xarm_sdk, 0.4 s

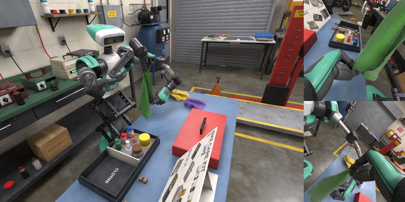R 472 -81 355, -6 23 -97, -25 94 24, 0, tips 15 41 125, 24 48 125, 7 50 126, -10 43 56, -22 42 51. L 486 -78 134, -72 -27 -64, -42 91 9, 0, tips 16 -40 125, 26 -47 125, 6 -48 126, -10 -40 60, -21 -40 54. Base. Camera 1036 -825 663, -51 70 -49, 82 57 -5
right.set_servo_cartesian([471.7, -81.3, 354.5, 166.4, 0.2, -165.0])
right.set_gripper_position(0)
right.move_thumb(14.6, 41.0, 124.8)
right.move_index(23.6, 48.3, 125.1)
right.move_middle(6.7, 49.5, 125.9)
right.move_ring(-9.8, 42.7, 55.8)
right.move_little(-21.8, 41.7, 51.0)
left.set_servo_cartesian([486.3, -77.6, 133.9, 172.4, -49.7, -149.5])
left.set_gripper_position(0)
left.move_thumb(15.5, -40.3, 125.2)
left.move_index(26.0, -47.5, 124.7)
left.move_middle(6.4, -48.3, 126.2)
left.move_ring(-9.6, -40.2, 59.5)
left.move_little(-21.0, -40.3, 54.2)
base.move(0.0, 0.0, 0.0)

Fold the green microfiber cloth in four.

right.set_servo_cartesian([471.7, -81.4, 354.6, 166.3, 0.2, -165.0])
right.move_thumb(18.5, 70.4, 110.9)
right.move_index(19.0, 34.3, 118.4)
right.move_middle(4.4, 35.1, 117.5)
right.move_ring(-9.9, 42.9, 55.4)
right.move_little(-21.5, 41.7, 51.0)
left.move_thumb(18.2, -71.5, 110.7)
left.move_index(18.8, -34.4, 118.6)
left.move_middle(4.1, -33.3, 116.9)
left.move_ring(-10.5, -41.8, 56.7)
left.move_little(-21.1, -41.2, 51.8)
base.move(0.0, -0.1, 0.0)
